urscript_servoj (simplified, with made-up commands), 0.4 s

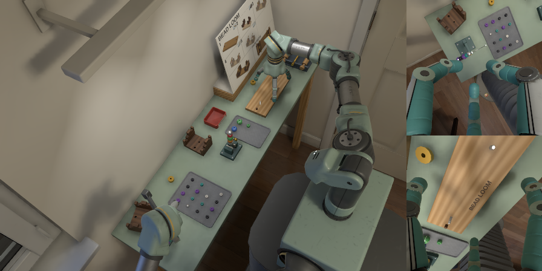R joints 68 71 -74 69 -125 100 -34, 454 -597 72, -1 1 -100, -100 1 1, 142, tips 0 -82 147, 71 41 147, -71 41 147. L joints 78 49 -47 131 -136 128 -55, 428 188 290, 32 -25 -91, 2 -96 27, 41, tips 0 29 147, 24 -14 146, -25 -14 146. Torso joints 390. Base. Camera 40 402 1309, 37 -42 -83, -85 -52 -11
right: servoj([1.1847, 1.2414, -1.2872, 1.1969, -2.1844, 1.7459, -0.5851])
right: rq_move(0)
right: set_thumb([0.000, -0.082, 0.147])
right: set_index([0.071, 0.041, 0.147])
right: set_middle([-0.071, 0.041, 0.147])
left: servoj([1.3566, 0.8634, -0.8244, 2.2917, -2.3668, 2.2293, -0.9578])
left: rq_move(181)
left: set_thumb([0.000, 0.029, 0.147])
left: set_index([0.024, -0.014, 0.146])
left: set_middle([-0.025, -0.014, 0.146])
set_torso([0.390])
set_base([0.000, 0.000, 0.0000])

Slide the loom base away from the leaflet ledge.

right: servoj([1.1090, 1.2216, -1.2747, 1.1695, -2.1568, 1.6499, -0.5432])
left: rq_move(180)
left: set_index([0.025, -0.015, 0.146])
left: set_middle([-0.025, -0.015, 0.146])
set_base([0.000, 0.000, 0.0001])
